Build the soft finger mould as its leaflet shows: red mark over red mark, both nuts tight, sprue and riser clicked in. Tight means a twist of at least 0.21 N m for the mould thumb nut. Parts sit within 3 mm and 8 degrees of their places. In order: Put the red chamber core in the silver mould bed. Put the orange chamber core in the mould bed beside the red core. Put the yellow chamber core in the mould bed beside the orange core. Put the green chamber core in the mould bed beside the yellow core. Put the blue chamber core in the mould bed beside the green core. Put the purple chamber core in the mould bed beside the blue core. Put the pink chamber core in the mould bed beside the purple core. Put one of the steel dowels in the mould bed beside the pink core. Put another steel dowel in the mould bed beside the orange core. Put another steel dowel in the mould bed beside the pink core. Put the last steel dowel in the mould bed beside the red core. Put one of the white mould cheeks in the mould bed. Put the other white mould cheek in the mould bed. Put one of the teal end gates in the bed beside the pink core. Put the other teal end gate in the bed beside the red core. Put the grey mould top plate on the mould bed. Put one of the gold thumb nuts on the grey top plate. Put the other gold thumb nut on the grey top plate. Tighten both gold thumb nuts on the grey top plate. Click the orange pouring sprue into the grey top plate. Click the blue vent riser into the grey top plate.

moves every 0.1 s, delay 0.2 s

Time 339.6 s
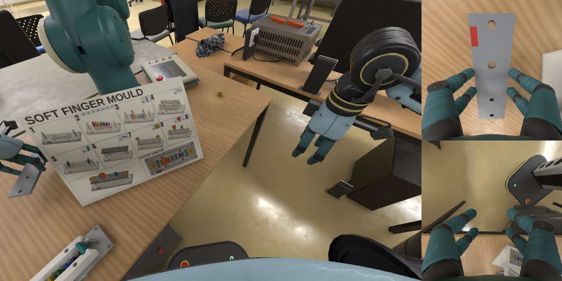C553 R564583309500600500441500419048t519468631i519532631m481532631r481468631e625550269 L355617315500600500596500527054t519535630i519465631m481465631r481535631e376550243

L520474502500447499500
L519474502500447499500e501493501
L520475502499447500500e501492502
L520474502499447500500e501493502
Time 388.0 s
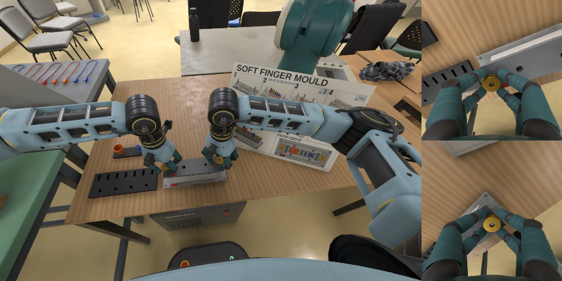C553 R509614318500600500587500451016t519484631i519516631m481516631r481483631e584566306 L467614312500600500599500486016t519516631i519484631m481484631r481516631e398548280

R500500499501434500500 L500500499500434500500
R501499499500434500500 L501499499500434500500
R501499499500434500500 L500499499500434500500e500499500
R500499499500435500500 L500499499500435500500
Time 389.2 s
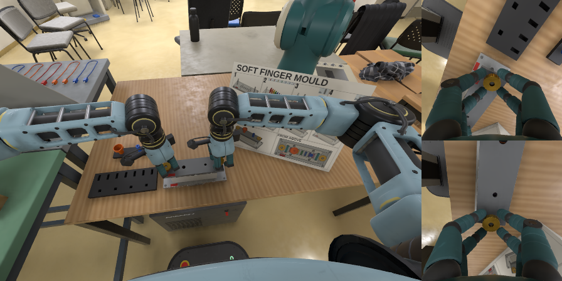C553 R509613318500600500464500593016t519484631i519516631m481516631r481483631e585560307 L467613312500600500433500574016t519516631i519484631m481484631r481516631e398548280

R500499499500438500500t500506500i500495500m500495500 L500500500500438500500t500495500i500504500m500505500r500495500
R500500499500457500500t500501500i500495500m500495500r500505500 L500499500500457500500t500495500i500504500m500505500r500495500
R500500500500478500500i500495500m500495500r500505500 L500499499500479500500t500500499i500504500m500505500r500495500
Ri500500499m500494500r500499500 Lt500498499i500501499m500502499r500498499
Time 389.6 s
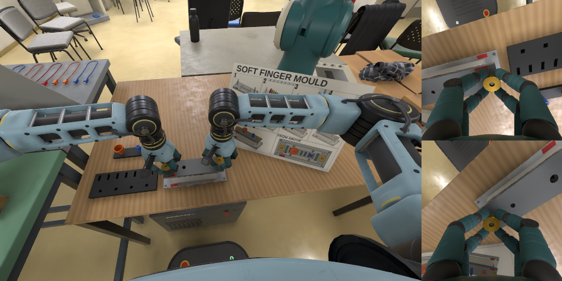C553 R509614318500600500409500541006t519490631i519512631m481511631r481488631e585559307 L467614312500600500400500505008t519512631i519487631m481488631r481512631e398549280

Rt500501499i500499499m500496499r500501499 L501500499500499500500t500495497i500506497m500507496r500493496
R501500499t500505498i500493497m500494497r500507497 Lt500492497i500509496m500510495r500490495
R501499499500504500500t500509497i500488495m500489494r500513495 L501499499500504500500m500509496
R501499499500523500500t500511496i500485493m500486492r500516493 L501499499500523500500
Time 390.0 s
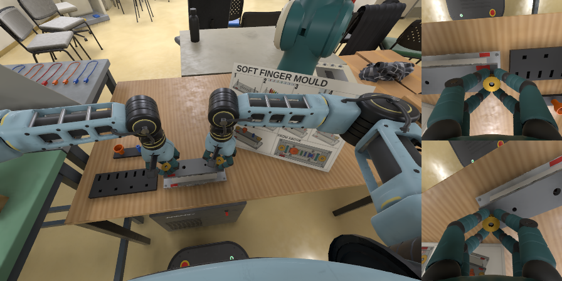C553 R509614318500600500405500530005t519489631i519510631m481508632r481488631e585558307 L467614312500600500400500494004t519510630i519490630m481491630r481509631e398549280

R501499499500544500500m500487493 L501499499500544500500
R501499499500559500500 L500499499500559500500
R501499499500564500500 L500499499500564500500t499495498i500509496m500508497r500491496
R500499499500565500500t499507497 L500499499500565500500t499494498i500511495m500509496r500489495e500498500
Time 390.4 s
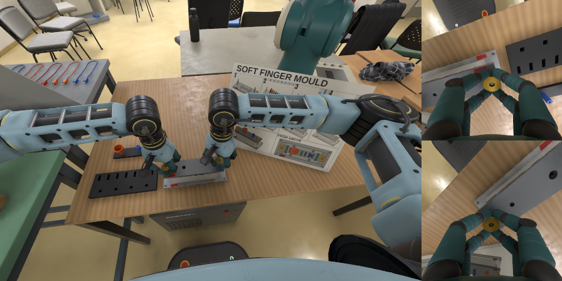C553 R509614318500600500420500560000t520493630i519508630m481506630r481492630e585559307 L467614312500600500404500527002t519508630i519490630m481493630r481508630e398549280

R500499499501565500500 L500499499500565500500t499493497i500512494m500510495r500488494
R500499499501566500500 L500499499501565500500
R500499499500566500500 L500499499501565500500i500512495
R500499499500565500500 L500498499500565500500r500489495
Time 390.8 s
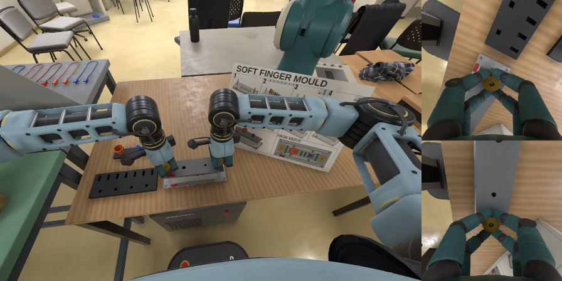C553 R509614318500600500488500599000t520493630i519508630m481506630r481492630e585561307 L467615312500600499453501588001t519507630i519490630m481494629r481507630e398549280

R500499499500565500500 L500498499500566500500e502496501
R500499499500565500500 L500499500500566500500
R500499499500565500500 L500499500501565500500
R500499499500565500500 L501498500500565500500
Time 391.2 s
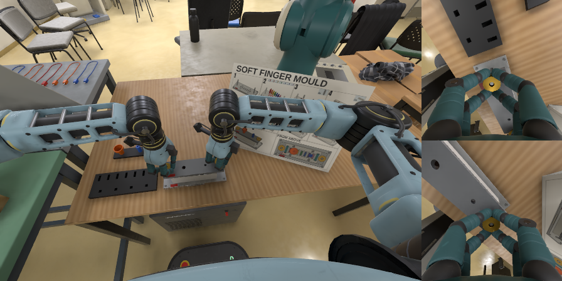C553 R510614318500600500564500577000t520493630i519508630m481506630r481492630e585563307 L467614312500600499532501595001t519507629i519490630m481494629r481507630e398549280

R499498499500565500500 L500498499500565500500
R499498500500566499500 L500499499500565500500
R500498500500566499500e497501501 L500499499500565499500
R500499500501565499500 L500498500500565499500e499497499
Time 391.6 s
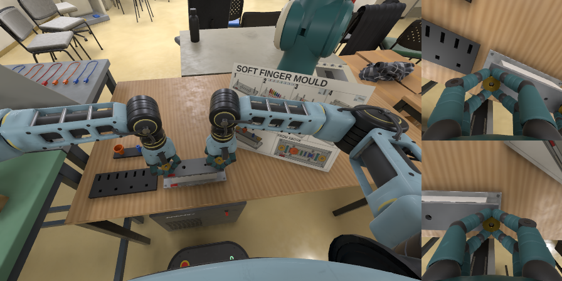C553 R510614318499600500600501506000t520493630i519508630m481506630r481492630e585565306 L467614312499600499591501542000t519507629i519490630m481494629r481507630e399548280

R500499500501565500500 L501498500500566500500
R500498500500565500500 L501498500500566500500
R500498500500565500500 L501499500500565500500
R500498500500565500500 L501499500500565499500
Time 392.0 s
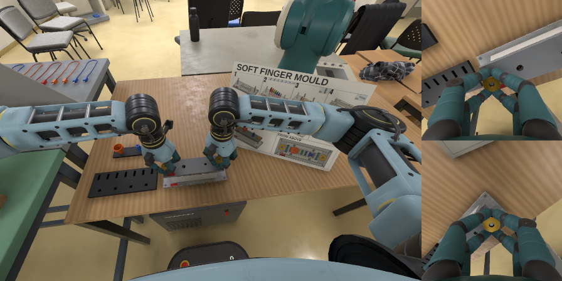C553 R510613318500600500573500432000t520494630i519508630m481507630r481492630e585565306 L467613312500600500593500463000t519507629i519490630m481494629r481507630e399547280

R500499500500565500500 L501498499500565499500e500498500
R500499500500566500500 L501498499500565500500
R500498500500566500500 L501499499500565500500
R500498500500566500500 L501499499500565500500
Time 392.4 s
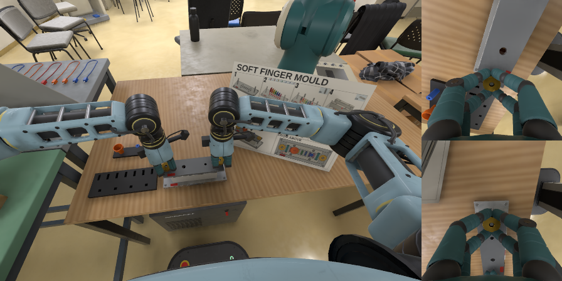C553 R509614318500600500501500400000t520494630i519508630m481507630r481492630e584568306 L467614312500600500537500407000t519507629i519491630m481494629r481507630e399548280

R500498500500565500500 L501498499500566500500
R501498500500565500500 L501498499500566500500e500498500
R501498500500562500500t499506497i500487494m500488494 L501498499500562500500m500510496
R500498500500545500500t499503498i500492496m500493496r500507496 L501498499500544500500t499498499i500508497m500506498r500493497
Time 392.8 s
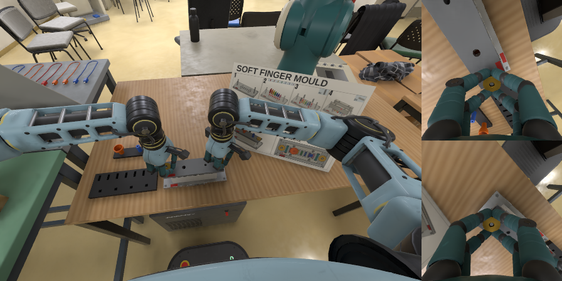C553 R509614318500600500428500431000t520494630i519508630m481507630r481492630e584571305 L467614312500600500458500409000t519507629i519491630m481494629r481507630e399548280

R500498499500521500500t499496500i500501499m500502499r500498499 L501498499500521500500t499504500i500500499m500497500r500502499
R501498499500487500500t499492501i500507501m500508501r500492501 L501499499500487500500t499509502i500494501m500491501r500508501
R501498499501458500500t499492501i500508501m500509501r500492501 L501499499500459500500t499508501i500493501m500490501r500508501
R501499499501441500500t499493501i500508501m500509501r500493501 L500499498500441500500t499507501i500493501m500490501r500508501
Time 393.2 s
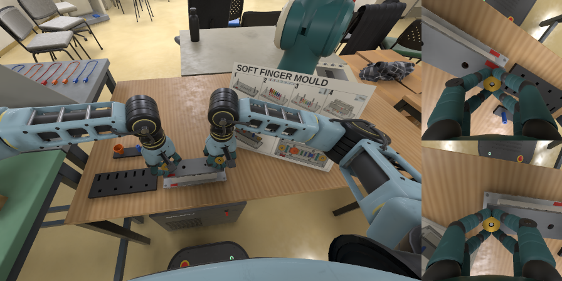C553 R509614318500600499404500472002t519491630i519509630m481508630r481491630e583573304 L467614312500600500421500439004t519510630i519490630m481493630r481509630e399547280

R500500499500435500500r500497500 L500499499500435500500i500497501m500495501r500506501e500498500
R500500500500434500500t500499500i500501500m500501500r500499500 L500499499500434500500t500501500i500499500m500499500r500503500
R500499500500434500500t500501500 L500499500500435500500t500499500m500501500r500499500
R501499499500435500500 L500500499500435500500
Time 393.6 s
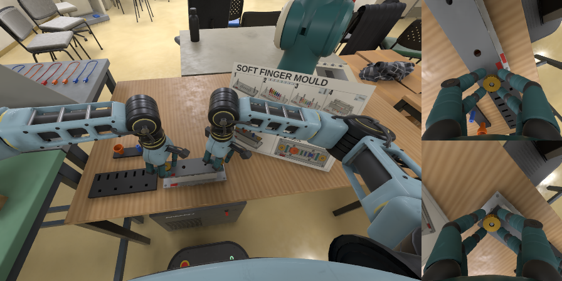C553 R509613318500600500445500416019t518483631i519517631m481517631r481483631e584571305 L467614312500600500479500402018t518517631i519483631m481483631r481518631e399547280

R500499499500435500500i500499500 L500500499500434500500
R500500499500435500500 L500500499500434500500
R500499499501434500500 L500499499501434500500e500499500
R501499499501434500500 L500499499501435500500
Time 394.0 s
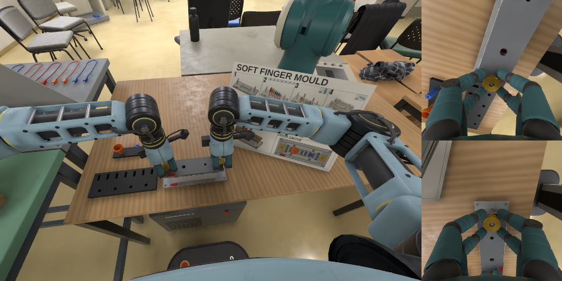C553 R509613318500600500523500403017t518484631i519517631m481516631r481484631e584568306 L467613312500600499557500418016t518516631i519484631m481484631r481516631e399547280

R501499499500434500500 L500499499500435500500
R500500499500435500500 L501500499500435500500
R500500499500435500500 L500500499500434500500
R500500499500435501500 L500499499500434500500e500499500
